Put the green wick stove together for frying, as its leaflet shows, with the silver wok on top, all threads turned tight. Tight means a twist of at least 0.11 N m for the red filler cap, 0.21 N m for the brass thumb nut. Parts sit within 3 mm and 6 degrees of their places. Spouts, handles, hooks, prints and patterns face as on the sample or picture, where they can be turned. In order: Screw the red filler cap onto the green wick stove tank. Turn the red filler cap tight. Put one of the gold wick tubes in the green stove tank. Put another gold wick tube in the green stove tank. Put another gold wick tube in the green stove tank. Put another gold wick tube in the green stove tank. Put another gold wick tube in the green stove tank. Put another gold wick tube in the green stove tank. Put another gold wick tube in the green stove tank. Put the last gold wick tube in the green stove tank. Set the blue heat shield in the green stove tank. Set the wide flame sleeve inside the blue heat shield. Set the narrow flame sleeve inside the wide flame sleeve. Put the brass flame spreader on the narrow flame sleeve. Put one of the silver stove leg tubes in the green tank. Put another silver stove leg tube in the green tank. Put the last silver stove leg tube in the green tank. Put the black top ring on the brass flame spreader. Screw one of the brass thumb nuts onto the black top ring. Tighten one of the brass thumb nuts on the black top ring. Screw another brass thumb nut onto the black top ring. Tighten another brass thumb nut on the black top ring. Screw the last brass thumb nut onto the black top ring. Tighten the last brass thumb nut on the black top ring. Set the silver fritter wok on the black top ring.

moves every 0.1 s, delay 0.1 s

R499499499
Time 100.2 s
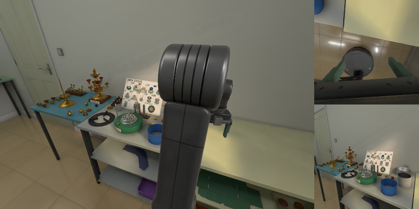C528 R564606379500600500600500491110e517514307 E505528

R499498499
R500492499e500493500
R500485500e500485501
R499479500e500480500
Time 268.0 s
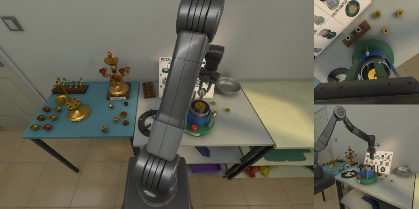C548 R571642412500600500581500441036e528528351 E500548

R492524536
R493525527
R495523518501499500500
R498518508
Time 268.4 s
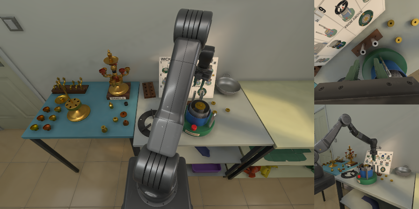C548 R568652428500600499581499441036e528539364 E500548

R499512502
R499506499
R499501499
hold
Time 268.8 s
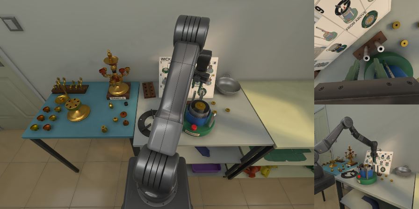C548 R567658430500600500581500442036e528543367 E500548

hold
hold
R499509499
R499519499
R499526499
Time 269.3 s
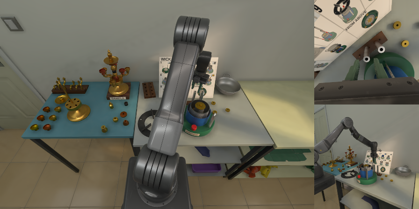C548 R567661430500600500581500442036e529544368 E500548

R499526500
R499520499
R500512499
R500506499
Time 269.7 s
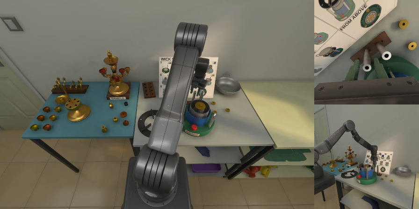C548 R567671430500600500581500442036e530550372 E500548

R499501499
hold
R499498499500500500464
hold
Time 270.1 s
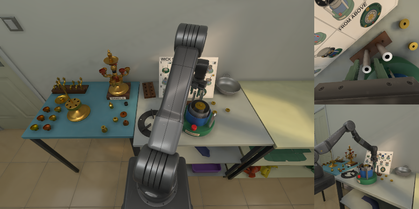C548 R567672430500600500581500442036e530551372 E500548

hold
hold
hold
hold
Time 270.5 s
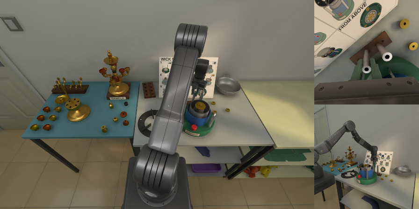C548 R567672430500600500581500442018e530551372 E500548

R499497499
R499485499
R500470499
R501459494
R503454489
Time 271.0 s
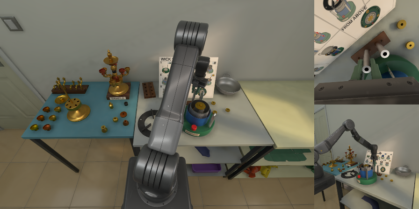C548 R567666430500600500581500442018e529547370 E500548

R505451484500501500500
R506450480
R506450478
R506451478
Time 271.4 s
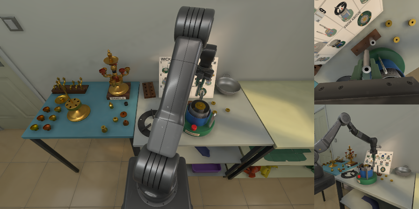C548 R570645424500600500581500441018e528534359 E500548

R507452479
R506455479
R505464481500501500500
R504475484
